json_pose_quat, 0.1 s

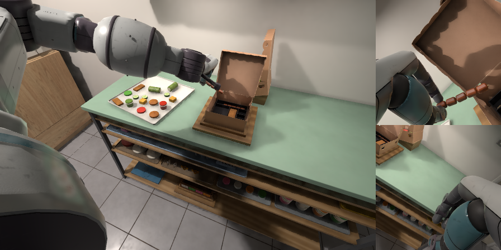R 521 -250 293, 1 0 -100, 93 38 1, 22, tips 21 36 153, 30 80 154, 6 79 154. L 754 471 167, 34 36 -87, -89 -19 -42, 0, tips 21 -43 153, 24 -72 155, 9 -54 80. Base. Head 44 44. Camera 216 57 539, 52 50 -69, 69 -72 0
{"right": {"position": [0.521, -0.250, 0.293], "rotation": [0.003, 0.559, 0.829, 0.002], "gripper": 0.022, "thumb": [0.021, 0.036, 0.153], "index": [0.030, 0.080, 0.154], "middle": [0.006, 0.079, 0.154]}, "left": {"position": [0.754, 0.471, 0.167], "rotation": [0.252, -0.770, 0.585, -0.026], "gripper": 0.000, "thumb": [0.021, -0.043, 0.153], "index": [0.024, -0.072, 0.155], "middle": [0.009, -0.054, 0.080]}, "base": [0.000, 0.000, 0.000], "head": [0.767, 0.767]}

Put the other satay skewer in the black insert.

{"right": {"position": [0.522, -0.250, 0.292], "rotation": [0.002, 0.559, 0.829, 0.002], "thumb": [0.021, 0.037, 0.153]}, "left": {"position": [0.774, 0.417, 0.167], "rotation": [0.301, -0.768, 0.564, -0.030], "thumb": [0.022, -0.050, 0.151], "index": [0.025, -0.067, 0.153]}, "head": [0.766, 0.766]}
